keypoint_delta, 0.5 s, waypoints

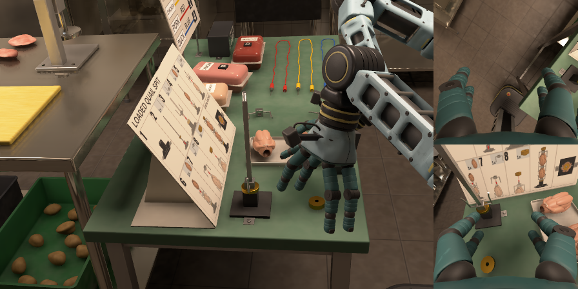R 119 624 946, -81 57 12, 24 13 96, 82, tips 19 -49 131, 19 49 131, -19 49 131, -19 -49 131. L 111 517 631, -28 94 -20, -43 7 90, 112, tips 19 66 131, 19 -66 131, -19 -66 131, -19 66 131. Base. Camera 729, -5 53 85, 100 9 0

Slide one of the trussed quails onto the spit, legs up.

R473436610589593513680597449t500500500i500500500m500500500r500500500 L500500501500500499500500499 B500500500
